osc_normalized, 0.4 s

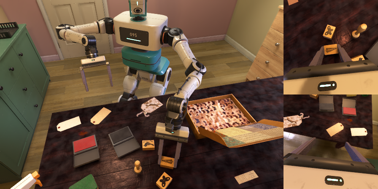R 495 -53 102, 43 38 -82, 66 -75 0, 128. L 717 437 22, 49 10 -87, 21 -98 0, 55. Camera 1054 491 732, -65 -32 -69, -42 91 -2

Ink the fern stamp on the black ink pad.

[0.000, 0.000, 0.000, 0.000, 0.000, 0.000, -1.00, -0.003, -0.014, 0.058, 0.000, 0.000, 0.000, 0.29]
